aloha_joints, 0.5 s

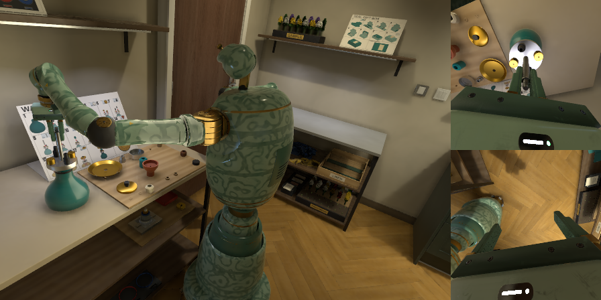R joints 92 14 87 122 52 122 2, 192 -568 175, 0 0 -100, 0 -100 0, 110. L joints 95 62 -62 70 138 -146 -147, 523 511 277, 0 0 -100, 51 86 0, 16. Torso joints 276. Base. Camera -384 918 716, 44 -78 -44, -83 -54 13
[1.664, 1.086, -1.079, 1.217, 2.402, -2.548, -2.572, 0.14, 1.597, 0.253, 1.521, 2.122, 0.913, 2.132, 0.041, 1.00, 0.276, 0.000, 0.000, 0.000]

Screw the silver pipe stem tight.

[1.664, 1.087, -1.072, 1.223, 2.397, -2.546, -2.584, 0.26, 1.597, 0.253, 1.521, 2.122, 0.913, 2.132, 0.041, 1.00, 0.276, 0.000, 0.000, 0.000]
